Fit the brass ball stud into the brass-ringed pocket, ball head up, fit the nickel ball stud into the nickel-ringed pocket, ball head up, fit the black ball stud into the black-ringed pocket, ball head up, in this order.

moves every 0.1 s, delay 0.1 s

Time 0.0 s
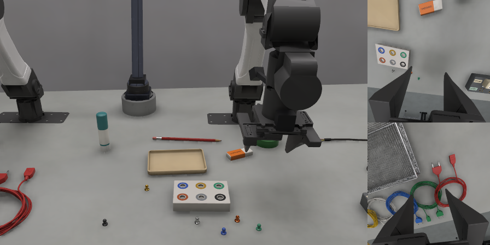C527 R385593407501600503600500499075 L533595405500600502600500499075

hold
L496501500500501500500
L490503500500503500492
L478506501500508500500
L464509501500513499486
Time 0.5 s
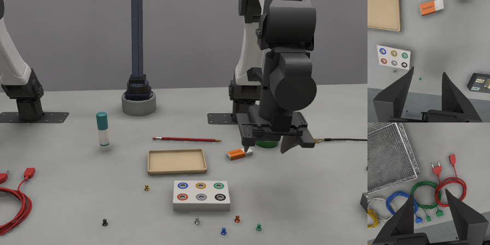C527 R385593407501600503600500499075 L531595405499600502600501496067

L453512501500516499500
L447514502500518499486
L445515503500519499500
L444516503500520499487
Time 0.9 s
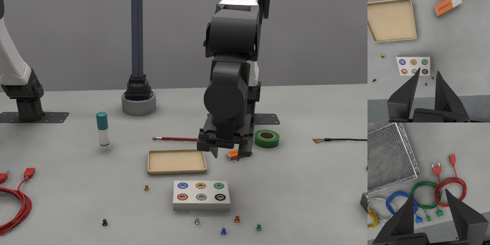C527 R385593407501600503600500499075 L512600406501600501596500473039

L444515502500519499500
L442515501500520499500
L445517501500518499500
L451520503500515499500
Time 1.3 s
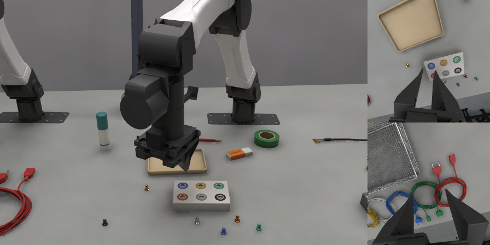C527 R385593407501600503600500499075 L489605406502600501586499448026

L463521503500510499500
L479519501500505499500
L490514500
L496510500
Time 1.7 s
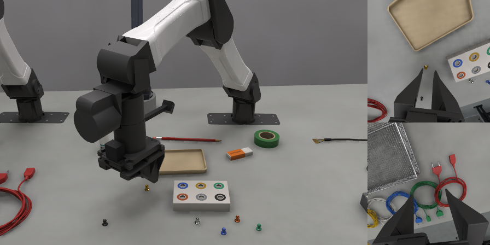C527 R385593407501600503600500499075 L476613407503600501579498439026

L498506500
hold
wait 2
L499506501
L498508502
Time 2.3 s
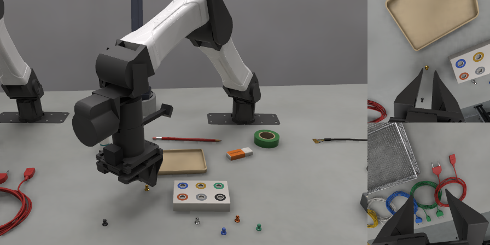C527 R385593407501600503600500499075 L475614407502600500579499439026

L498509501
L499508501
L499507501
L499506501
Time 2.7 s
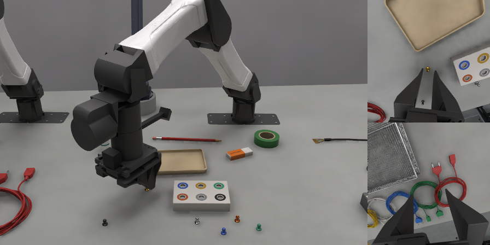C527 R385593407501600503600500499075 L474616407502600500579499439026

L500503500
L501501499
hold
L499501500499500500500
hold
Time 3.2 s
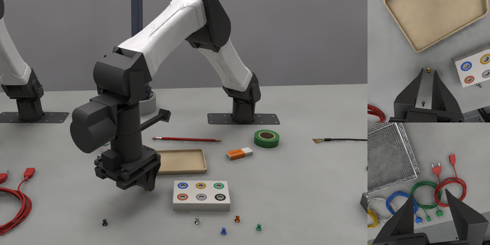C527 R385593407501600503600500499075 L474617407502600501579499439026

hold
L500499499500500500480
L500499499
hold
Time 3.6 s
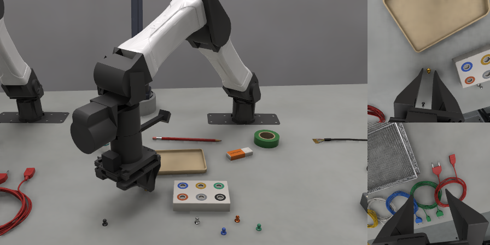C527 R385593407501600503600500499075 L474617407502600501579499439015

hold
L500499500
L500494500
L500488499499500500500
L503480498497497501500
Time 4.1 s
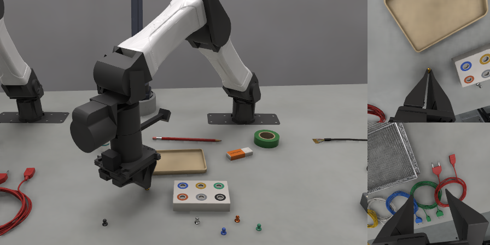C527 R385593407501600503600500499075 L474616407502600501579499439006

L508475497494494503500
L515475497492492505500
L526480496491491505500
L537489494491490505500
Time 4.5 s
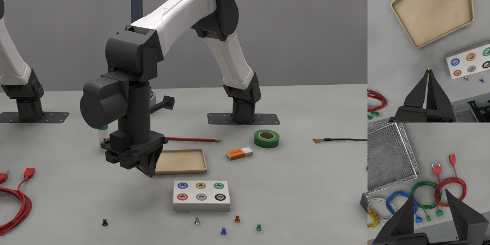C527 R385593407501600503600500499075 L479608406498600493584498446006

L543496493490489505500
L544501494490489505500
L539503496491490505500
L527505498
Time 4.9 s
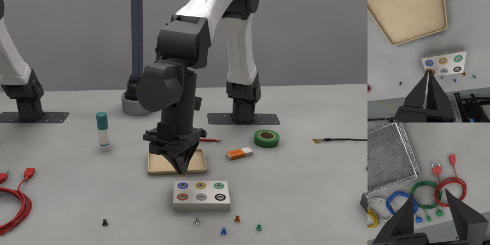C527 R385593407501600503600500499075 L495607403493597479591497459006

L515507500498498501500
L508507500
L505506501
L502502501
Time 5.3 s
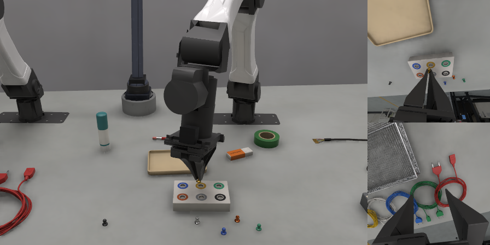C527 R385593407501600503600500499075 L501610403493597476593497463006

hold
hold
hold
L501501500
L502503500
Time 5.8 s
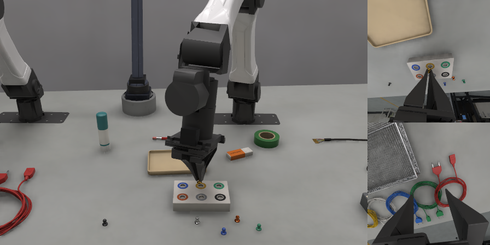C527 R385593407501600503600500499075 L501611403493597476593497463006

L502505501501500501500
L501506501
L501507500
L501506501
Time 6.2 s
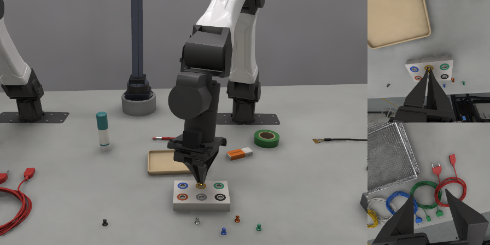C527 R385593407501600503600500499075 L502612403492597476593498463006

hold
L501502502500501500500
L501502503
L502503503501500500500
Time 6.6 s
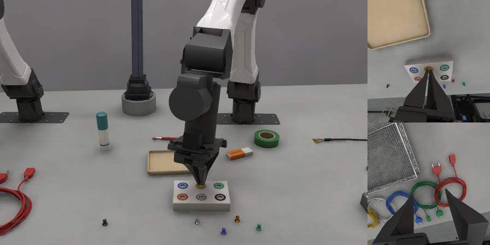C527 R385593407501600503600500499075 L502613403492597475593498462006

L502505503506500498500
L501506503511500496500
L502506501513500495500
L502504501513500494500
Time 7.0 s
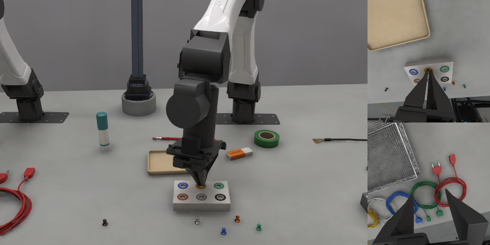C527 R385593407501600503600500499075 L502614404495598483593498462006

L502505500513499494500
L502505500513499495500
L501505500509500496500
hold
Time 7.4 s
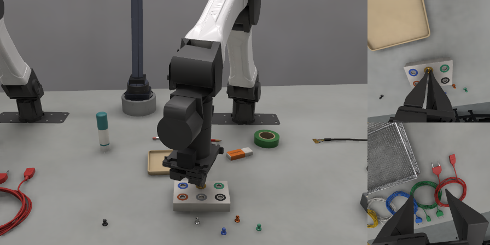C527 R385593407501600503600500499075 L502614404501600499593498462006

hold
L500500500500500500500
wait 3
L500501500500500500511
hold
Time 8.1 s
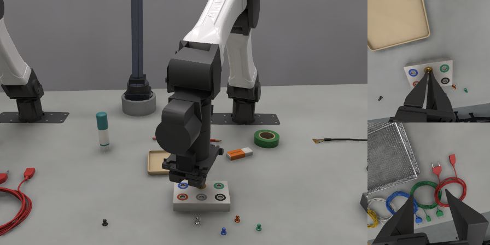C527 R385593407501600503600500499075 L502614404502600501593498462006

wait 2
L500500500
L501497499500499499500
L502493498500499499503
L500489492500499500500
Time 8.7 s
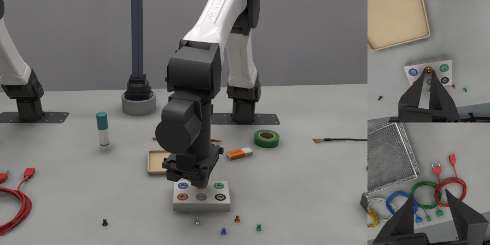C527 R385593407501600503600500499075 L503613404503600501593498463017

L498486485499499501503
L495489473499498501500
L492495464499498501500
L492504462499498501500
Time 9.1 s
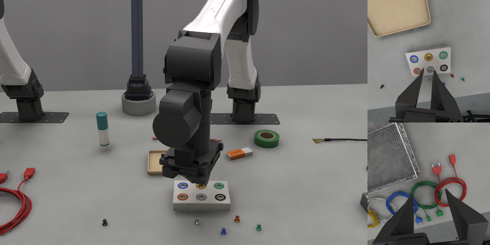C527 R385593407501600503600500499075 L501608396501600499593498464023

L494510468499498501500
L497513478
L500515487500499500503
L502512495
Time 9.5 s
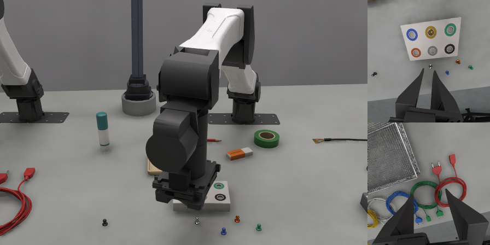C527 R385593407501600503600500499075 L499611384501600497594498466024

L502509497
hold
hold
hold
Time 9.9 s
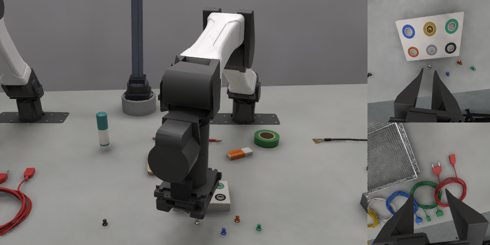C527 R385593407501600503600500499075 L499614383501600497594498467026

L501506499
L502510499
L502511499
L502510500
L501508500
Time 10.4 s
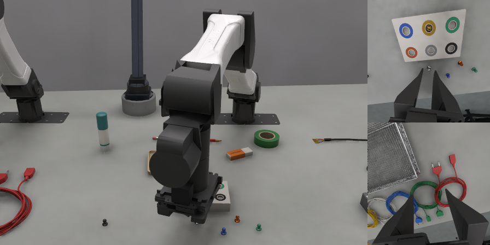C527 R385593407501600503600500499075 L500616383501600497594498467026

L500506500
hold
L501500499
L500499499
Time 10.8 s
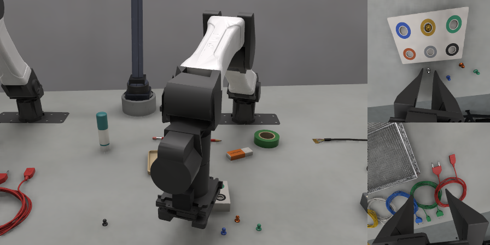C527 R385593407501600503600500499075 L500618383501600497594498467026

hold
hold
L500502500500500500500
L500502500
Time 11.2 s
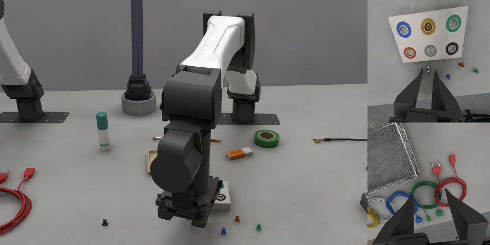C527 R385593407501600503600500499075 L500617382501600497594498467026

hold
L500501501500500500481
hold
hold
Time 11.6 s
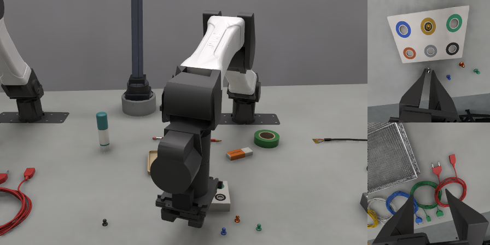C527 R385593407501600503600500499075 L500618382501600497594498467006

L500500500500500500497
hold
hold
L501498500500500500506
L500494499499500501500
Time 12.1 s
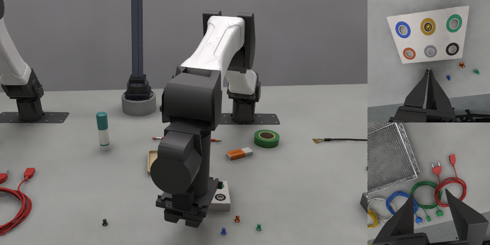C527 R385593407501600503600500499075 L500618382501600497594498467005

L499487499497500501500
L500479500493501502500
L502473502490501504500
L503474508489501505500
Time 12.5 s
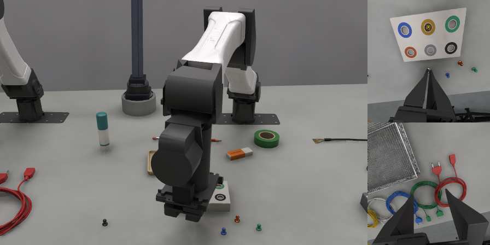C527 R385593407501600503600500499075 L500614382500600493594498466005

L503481514489501504500
L506491522488501504500
L508499525488500504500
L505505521492500503500
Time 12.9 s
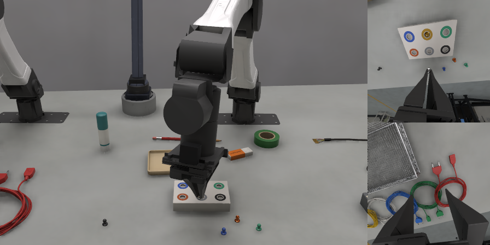C527 R385593407501600503600500499075 L501607387493597477594499465005

L502507512
L499508506499501500500
L498506505
L498502503
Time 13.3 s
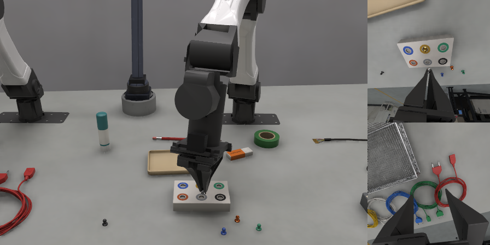C527 R385593407501600503600500499075 L502609393491595471594498465005

hold
hold
L500500501
L499502502
L499504502
